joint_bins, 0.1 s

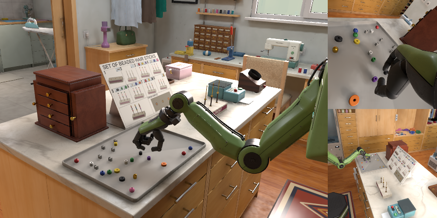R joints 29 -9 94 -87 -13, 611 -76 34, 0 0 -100, 97 25 0, 10, tips 18 29 106, 18 65 108, 6 43 74, -10 40 66. Torso joints 710. Base. Camera 172 731 551, 40 -84 -36, -89 -44 4

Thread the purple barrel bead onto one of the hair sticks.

125 127 127 133 127 27 128 128 128 128 128 128 128 128 128 128 128 128 128 128 128 128
